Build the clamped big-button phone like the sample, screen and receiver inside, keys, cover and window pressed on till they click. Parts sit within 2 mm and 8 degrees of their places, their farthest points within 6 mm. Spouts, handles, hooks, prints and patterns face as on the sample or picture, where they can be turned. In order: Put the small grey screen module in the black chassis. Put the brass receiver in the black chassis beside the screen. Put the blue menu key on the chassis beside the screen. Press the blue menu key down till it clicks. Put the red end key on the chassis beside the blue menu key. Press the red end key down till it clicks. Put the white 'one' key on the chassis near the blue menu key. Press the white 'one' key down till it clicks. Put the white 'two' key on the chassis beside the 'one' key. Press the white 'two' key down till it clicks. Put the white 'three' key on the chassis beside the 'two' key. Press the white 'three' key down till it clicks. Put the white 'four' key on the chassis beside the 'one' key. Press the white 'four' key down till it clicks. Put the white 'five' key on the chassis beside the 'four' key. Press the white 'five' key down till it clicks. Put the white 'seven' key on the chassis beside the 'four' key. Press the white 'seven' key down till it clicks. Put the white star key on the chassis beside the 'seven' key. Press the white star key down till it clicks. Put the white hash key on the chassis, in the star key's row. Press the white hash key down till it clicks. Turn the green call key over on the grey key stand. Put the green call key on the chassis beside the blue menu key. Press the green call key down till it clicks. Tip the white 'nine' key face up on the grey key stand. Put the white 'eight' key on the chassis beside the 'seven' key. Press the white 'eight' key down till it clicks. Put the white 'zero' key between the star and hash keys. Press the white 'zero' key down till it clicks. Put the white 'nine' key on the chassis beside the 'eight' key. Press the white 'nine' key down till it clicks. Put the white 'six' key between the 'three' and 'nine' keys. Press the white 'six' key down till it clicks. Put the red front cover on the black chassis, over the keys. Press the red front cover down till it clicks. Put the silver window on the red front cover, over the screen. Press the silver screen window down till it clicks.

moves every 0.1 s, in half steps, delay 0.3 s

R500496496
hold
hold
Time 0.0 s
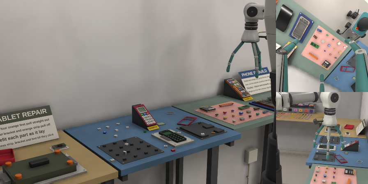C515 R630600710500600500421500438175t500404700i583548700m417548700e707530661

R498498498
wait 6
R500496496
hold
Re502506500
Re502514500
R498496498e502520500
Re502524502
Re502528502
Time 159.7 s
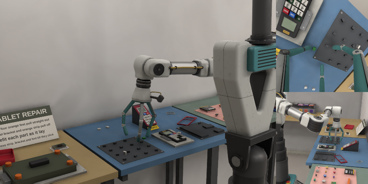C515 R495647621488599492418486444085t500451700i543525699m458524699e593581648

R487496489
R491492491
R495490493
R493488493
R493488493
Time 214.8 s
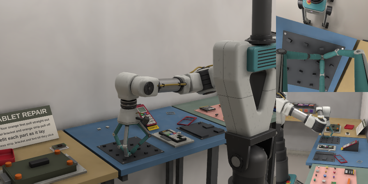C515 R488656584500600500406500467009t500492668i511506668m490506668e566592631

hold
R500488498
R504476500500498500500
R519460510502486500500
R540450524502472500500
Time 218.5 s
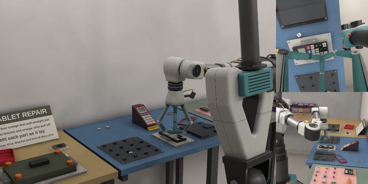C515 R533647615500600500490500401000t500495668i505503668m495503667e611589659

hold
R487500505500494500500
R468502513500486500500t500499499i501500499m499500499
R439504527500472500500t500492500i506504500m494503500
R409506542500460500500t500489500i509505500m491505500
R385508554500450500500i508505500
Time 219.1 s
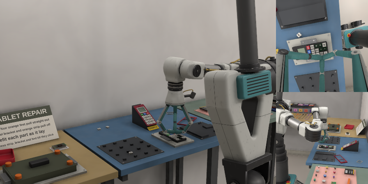C515 R532647615501600500491500400000t500495668i505503668m495503667e609590660

R373508560500444500500
R368510562500442502500
R366510564502440502500
R366508564502440502500
R366508564502440502500
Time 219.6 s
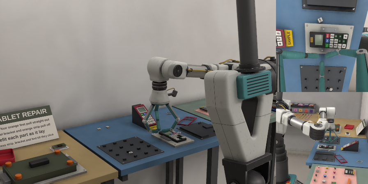C515 R515649623501600500516499401020t500483668i514508667m486508667e597591659

R364508564502440502500
R364510564502440502500
R364508566502440502500
R366508564502440502500
R370508562502442504500
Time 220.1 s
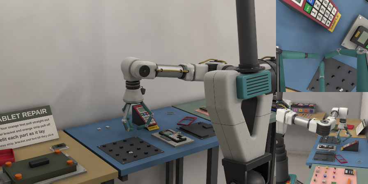C515 R489651636501600499554499416021t500483668i515509667m486508667e577589654

R379508559502444504500
R402506548502456504500
R428502532502468502500
R460500518504480502500
R481498508
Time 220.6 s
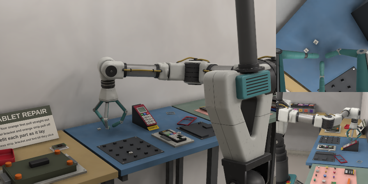C515 R462653648501600499583498444021t500483668i515509667m486508667e554585642

hold
hold
hold
R500498496
hold
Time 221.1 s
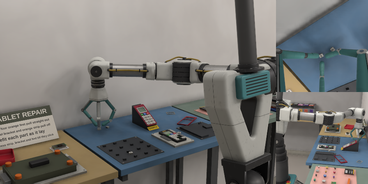C515 R453654653500600500590500457021t500483668i515509667m486508667e544583633

hold
hold
R500498496
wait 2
R501504494
R501508494
R499514494
R498514496
R500512496e494504497
R500508496e496502500
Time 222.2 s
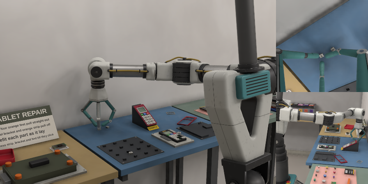C515 R453655653500600500590500457021t500483668i515509667m486508667e544583633

hold
hold
hold
Rt500503500i498499500m502499500
Rt500505500i496497500m504498500
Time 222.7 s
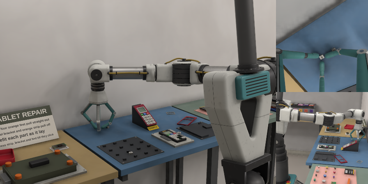C515 R453657653500600500590500457021t500483668i515509667m486508667e544584634

Rt500505500m504498500
Rt500505500i496497500m504498500
Rt500505500i499500500m504498500
Rt500501499i499500499m501500499
Rt500501498i498499498m502499498
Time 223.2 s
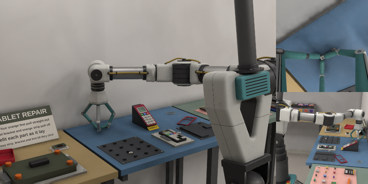C515 R453657653500600500590500457012t500488668i511506668m489506667e544584634

Ri497498498
hold
Ri499499500m501499500
Rt500501500
hold
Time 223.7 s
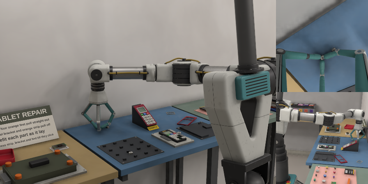C515 R453657653500600500590500457010t500489667i511506667m490506667e544584634

hold
R502488498
R504474496
R513458493
R526450487t500501500i498499500m501499500
R540458480
R555474474t500504501i497498501m504498501
R566488471t500504501i496498501
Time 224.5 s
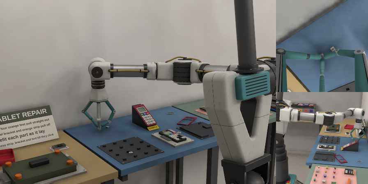C515 R454653652500600500590500457008t500490667i510506667m491505667e544583635

R570494467t500505500m504498500
R572496468t500504500i496498500m504497500
R560496470t500502498i498499498m503498498e553506532
R538498480t500503498i497498498
Rm503498498
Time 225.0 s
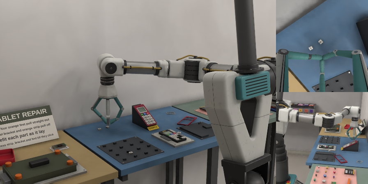C515 R465649648499600501590501457000t500495668i506504668m494504668e556583644

hold
hold
hold
R485502504500514500500t500502499
R466508512500530500500t500497499i502501499m498501499
R433516525500556500500t500490500i507504500m492504500
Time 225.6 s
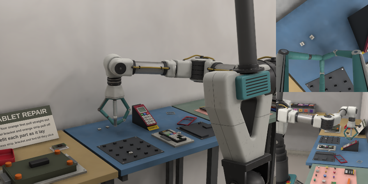C515 R471649645500600500590500457000t500495668i506504668m495503668e563584648

R409522536500576500500t500488500i510505500m490506500
R412522535500578500500
R428518528502564500500t500496500i504502500
R458510518502540500500
hold
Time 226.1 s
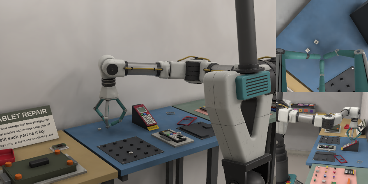C515 R463651648500600499577500437015t500486668i512507668m488507668e555584643

hold
hold
hold
hold
R500504496
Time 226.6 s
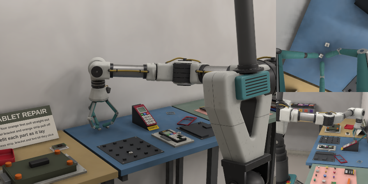C515 R453654653500600499556499417023t500482668i516509668m485509668e544584634

R498508496502500500500
R498514496
R498514498
R500512498
R500508498
hold
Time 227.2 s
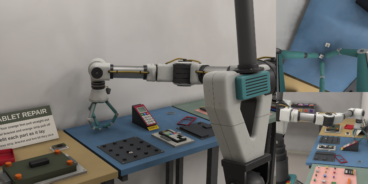C515 R453655652500600500556500417023t500482668i516509668m485509668e544585634

hold
hold
Rt500505500i495498500m505497500
hold
Rt500505500i495498500
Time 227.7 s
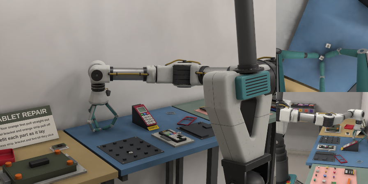C515 R453657653500600500556500417023t500482668i516509668m485509668e544586634

Rt500505500i496497500m505497500
Rt500501499i500499499m501499499
Rt500502498i497498498m503498497
Rm503498497
hold
hold
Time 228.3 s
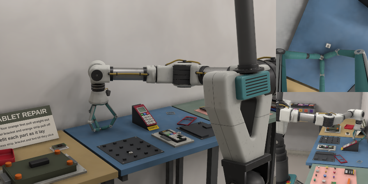C515 R453657653500600500556500417012t500488668i511506668m490506668e544586634

hold
Rm502499499
R502498498
hold
hold
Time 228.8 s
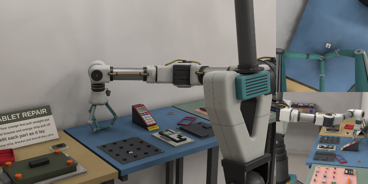C515 R453657653500600500556500417011t500488667i511506667m490506667e544586634

R502486496500502500500
R505472494500506500500
R521456488500522500500
R540450480500544500500e546488541
R570460469500574500500e574502560
R591474460500598500500e591516566
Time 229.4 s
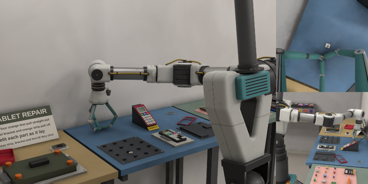C515 R453656653500600500555500417011t500488667i511506667m490506667e544585634

R608488451500614500500e602530563
R614494448498622500500
R617496446498626498500
R617498446498628498500e598522543
R617498446498628498500e596506541
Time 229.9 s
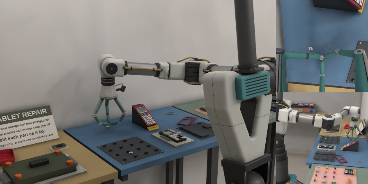C515 R466649647499600501510501401011t500488667i511506667m490506667e559586645

R617498446498628498500e597502537
R619498447498628498500e595508531
R617498446498628498500e595492529
R617498446498628498500e596488525
R617498446498626500500e593492518
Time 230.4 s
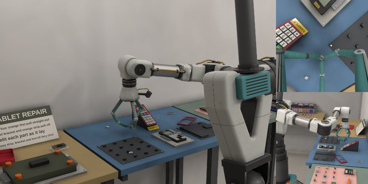C515 R489649638500600501431500427011t500488667i511506667m490506667e579590655

R617498446498626500500e595504514
R617500446498628500500e594510508
R614500448498628498500i496499498m502499500
R612498448498624498500
R598498454498608498500
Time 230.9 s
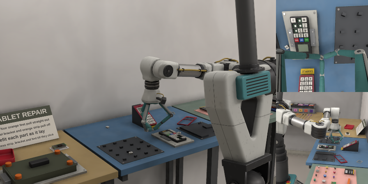C515 R512649628500600501400500505011t500488667i511506667m490506667e597589660

R579500462498588498500
R551506475498558498500
R528510485
R511510493
hold
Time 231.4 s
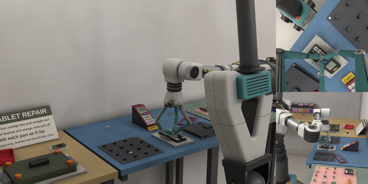C515 R533649619500600500433500574011t500488667i510507667m489506668e613591660

R500500498500502500500
Rt500501500i498498499m503498498
hold
hold
hold
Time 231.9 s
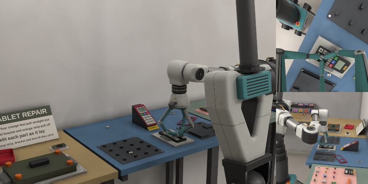C515 R537651617501600499444501583011t500488667i510507667m489506668e616592660

hold
R498498498
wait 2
R496500498502498500500
R496502500
R494504499
R496504500502498500500
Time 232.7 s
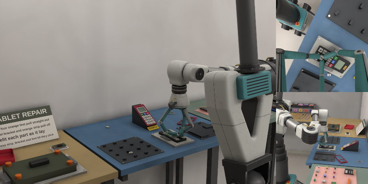C515 R537651618500600499444501583011t500487668i510506667m490506668e616592660

hold
hold
R500500496
Ri498499499m502500499
Rt500501500i499500500m501500500
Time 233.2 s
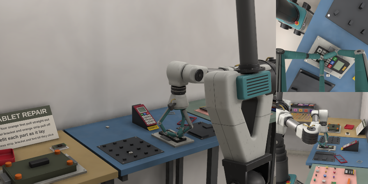C515 R536652618500600500443500582011t500487668i510506667m490506668e616593660

Rt500499500i501500500m499500500
Rt500498500i501501500m499500500
Rt500497500i502501500m498501500
Rt500497500i502501500m498502500
Ri503501500m497502500
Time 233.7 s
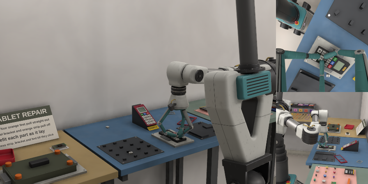C515 R536652618500600500443500582013t500487668i511507667m489506668e616593660

Ri502501500
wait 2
R498494498
R500490498t500503500i498499500m503498500
R502488498t500505500i496497500m505497500
R504492496t500505500
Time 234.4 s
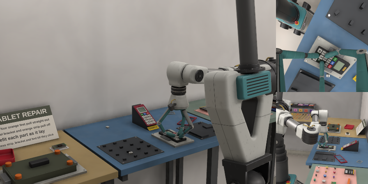C515 R536652618500600500443500582020t500483668i514508668m485508668e616593660

Rt500505500i496497500m505497500
R500500496t500505500i495498500m505497500
R500510496t500505500i495498500m505497500
R500522498t500505500i495498500m505497500
R500532498t500505500i496497500
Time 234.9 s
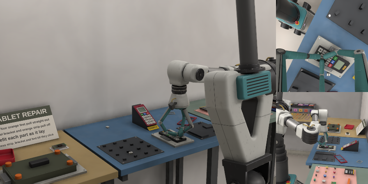C515 R537651618500600500443500582007t500490668i509505668m492505668e616592660

R500534498t500504498i495497497m506497497
R500534498t500512492i486492490m515492489
Rt500518487i478487483m523487482
Rt500519488i477486484m524486483
hold
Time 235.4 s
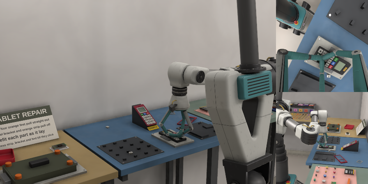C515 R537653618499600501443499582000t500496664i505503665m495503665e617594659

Rt500517490m524486486
hold
R500522498t500497505i500500504m500500504
R500502498t500499505i498499504m502499504
R500482500498498496500t500492505i505503504m495503504
R489472505498492498500t500485504i510505503m490506503
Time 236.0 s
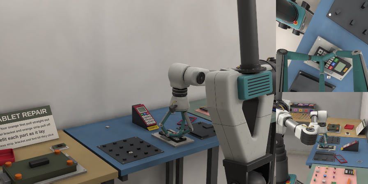C515 R536654618499600501443498582000t500497662i504503663m495502663e617595659

R475466511498482498500t500482503i510505501m489507501
R445466526500462500500t500490501m493504500e461474506
R417474543500444500500t500499500
R393484557500428500500t500503499
R380490565502420500500
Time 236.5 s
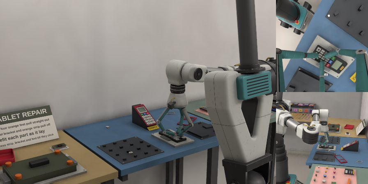C515 R534650619500600500438500579023t500480668i514508667m485508668e615593660

R374494567502414500500
R374496569502412500500
R374498569502412500500
R374500569502412502500
R372498570502412502500e400480477
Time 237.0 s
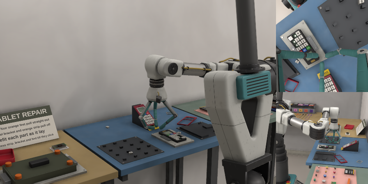C515 R510647632501600500406501534023t500481667i515509667m484509667e596589659

R372498570502412502500e397476471
R372500570502412502500e391474464
R374504569502412502500
R378518567502414502500
R387528562502420502500
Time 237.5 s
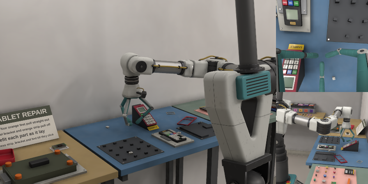C515 R487647645501600500402501481023t500481667i515509667m484509667e580586656

R410534550502436500500
R434528535504452502500
R462518520504472502500
hold
hold
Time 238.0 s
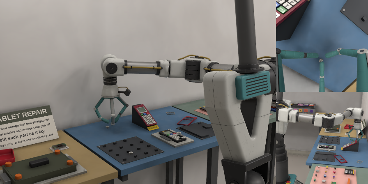C515 R465652657501600499425501434023t500481667i515509667m484509667e557583645

hold
hold
hold
hold
hold
R500498496
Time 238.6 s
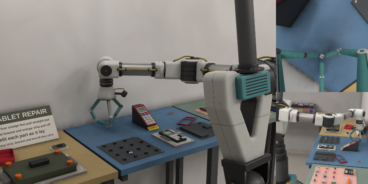C515 R462654659500600501431501428023t500481667i515509667m484509667e553583642

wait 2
R500504496
R498510498500498500500
R498514498
R498514498
R498512498
R500508498
hold
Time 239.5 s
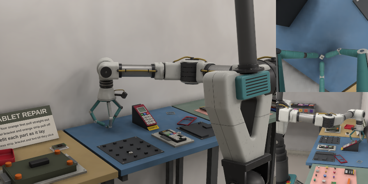C515 R461656659500600501432500427023t500481667i515509667m484509667e552584641

hold
Rt500503500i498499500m502499500
Rt500505500i496498500m504498500
Rt500505500m504498500
Rt500505500i496498500m504498500
Rt500505500i496497500m504498500
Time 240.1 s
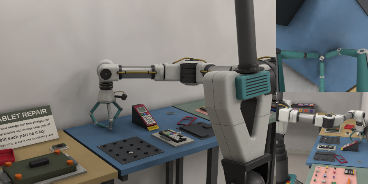C515 R461657659500600501432500427023t500482667i515509667m484509667e552585641

Rt500505500i499500500m501500500
Rt500501499i498499499m502499499
Rt500501498i497498497m503498497
hold
Rt500501499i497498498m503498498
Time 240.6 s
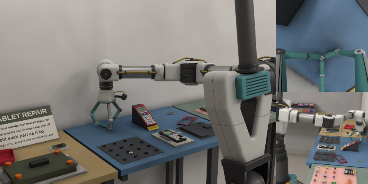C515 R461657659500600501432500427011t500489668i511506668m489507668e552585641

Ri498499499
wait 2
R500488496
R505476494500502500500
R522460486500514500500
R543452473500528500500e546484535
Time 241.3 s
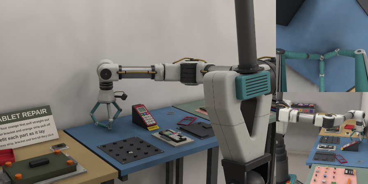C515 R461657659500600501432501427011t500489667i511506667m489506667e552585641

R578458452500550500500
R606470435500570500500
R627484421498584500500
R638492417498592500500e623526552
R642498413498594500500e622526544
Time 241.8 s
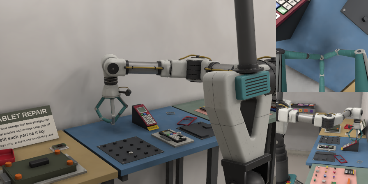C515 R469650655500600501420500440011t500489667i511506667m489506667e559583646

R644498413498596498500e619522535
R645500411496596498500
R645498411496598498500
R645500411496596498500
R642498413498596498500
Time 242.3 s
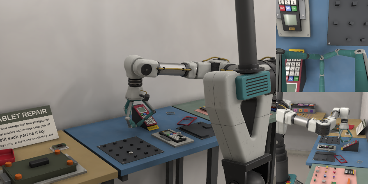C515 R496649639499600501400499497011t500489667i511506667m489506667e583587657

R640498413498596498500
R636498416498592498500e600506503
R614500430498578498500
R580500448498556500500
R545500471498532498500
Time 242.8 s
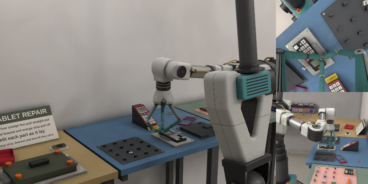C515 R524649623500600500419499559011t500489667i511506667m489506667e604591660

hold
hold
R500498496
hold
Ri497500499m503499500
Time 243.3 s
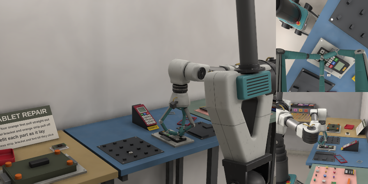C515 R537650615500600500441500581011t500489667i511506667m489506667e615592660

hold
hold
R500500498m503499498
Re511500495
Re515492490
Re518484486
